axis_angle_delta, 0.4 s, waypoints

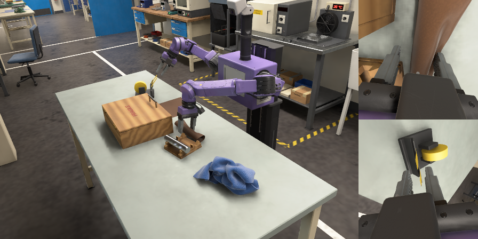R 447 -335 1039, 57 -25 -79, 72 -31 62, 25. L 553 168 903, 17 1 -99, -98 -3 -17, 60. Base. Camera 1118 1264 1644, -38 -79 -48, -88 47 -8

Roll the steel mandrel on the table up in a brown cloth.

right position: 0.0 0.0 0.0
left position: -0.9 0.0 -0.2; gripper: 6.0
base: 0.0 0.0 0.0
